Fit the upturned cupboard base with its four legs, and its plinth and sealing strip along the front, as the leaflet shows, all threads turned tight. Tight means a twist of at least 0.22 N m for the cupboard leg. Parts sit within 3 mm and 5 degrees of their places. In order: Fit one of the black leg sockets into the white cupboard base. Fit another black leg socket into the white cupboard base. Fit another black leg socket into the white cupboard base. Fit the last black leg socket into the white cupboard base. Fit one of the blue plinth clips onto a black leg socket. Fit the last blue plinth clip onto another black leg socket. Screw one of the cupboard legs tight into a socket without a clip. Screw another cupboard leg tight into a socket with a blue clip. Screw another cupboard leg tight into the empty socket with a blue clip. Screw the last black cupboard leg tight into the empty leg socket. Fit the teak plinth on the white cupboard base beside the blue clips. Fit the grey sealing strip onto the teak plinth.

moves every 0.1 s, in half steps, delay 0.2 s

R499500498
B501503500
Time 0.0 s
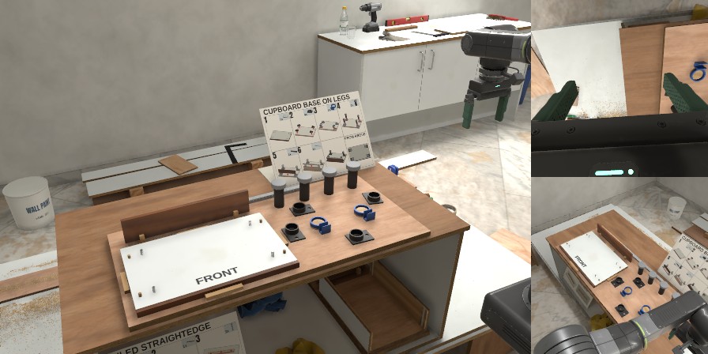C528 R648633564500600500408500461110e655549475

B502510500
B504519500
B506529501
B508538501
B510546501
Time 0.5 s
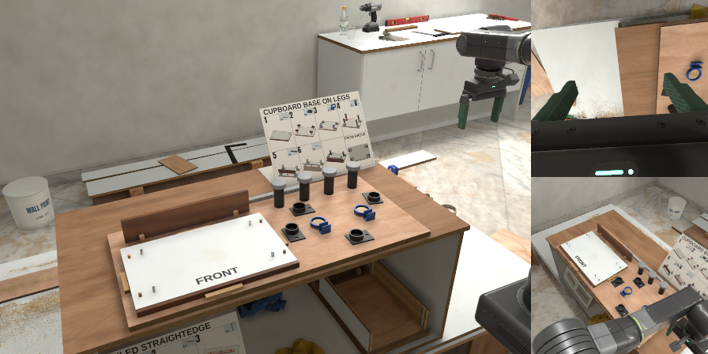C528 R643633563500600500408500461110e651549475

R499498498 B512552501
B513558501
B513563501
B514566501
B515567501
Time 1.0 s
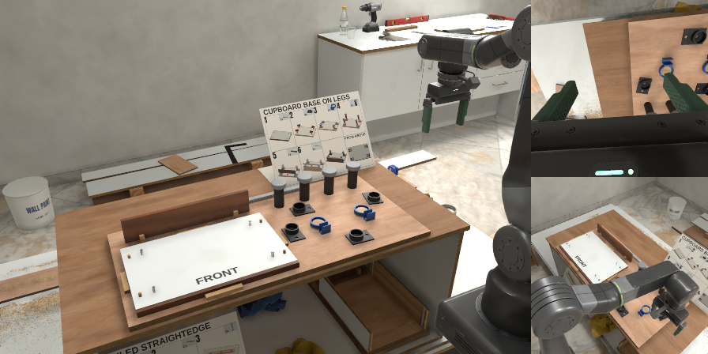C528 R614633558500600500408500461110e626549470

B515567501
B514566501
B513563501
B513559501
B512554501
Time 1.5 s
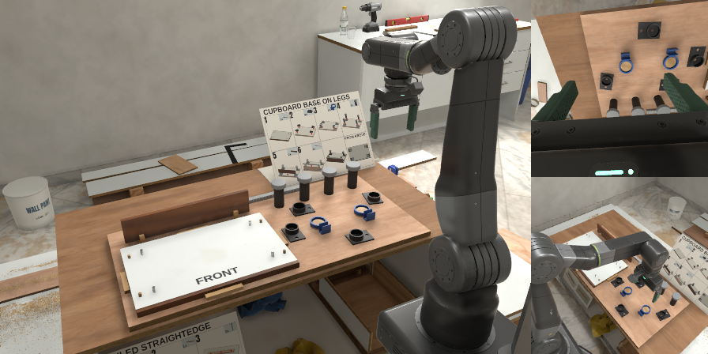C528 R577633551500600500408500461110e589549463

B510548501
B508540501
B507531501
B505522500
B503513500
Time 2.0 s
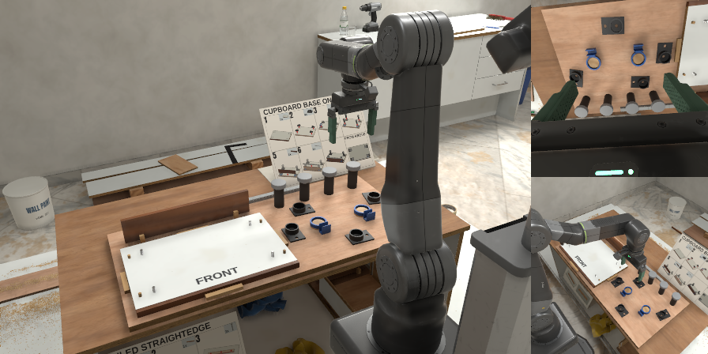C528 R550633545500600500408500460110e561549457

hold
hold
hold
hold
hold
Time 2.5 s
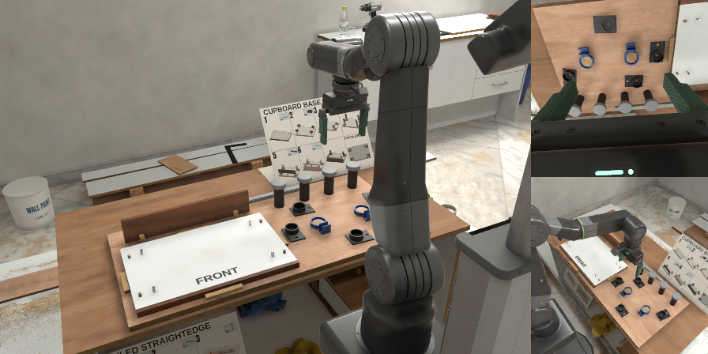C528 R546633545500600500408500460110e555549456

R502516495500500500473
R510538492500500500460
R514562488500502500460
R518582486500504500460
R523602482500504500465
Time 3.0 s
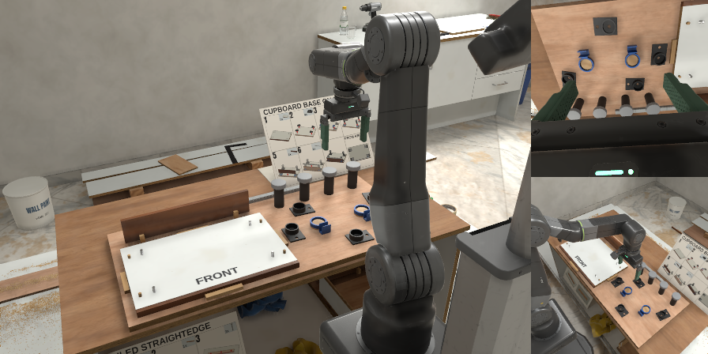C528 R547638544500600500408500460102e555549456

R527616481
R526620479502502499500
R526620479502504499500
R524616480500504500500
R521608483
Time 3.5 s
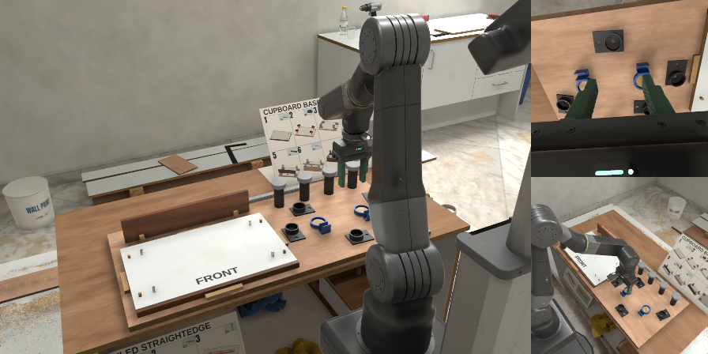C528 R554668539500600500407500463056e554551465

R514594488500502500500
R508576493502504499500
R503554497
R501536497
R501518497
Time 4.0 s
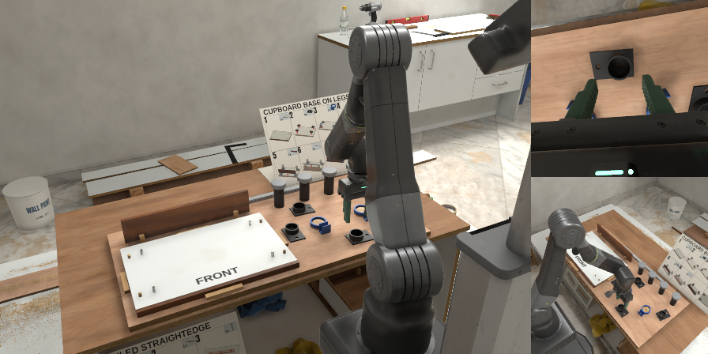C528 R558694536500600500406500466056e552558482

hold
hold
R499498498
hold
hold
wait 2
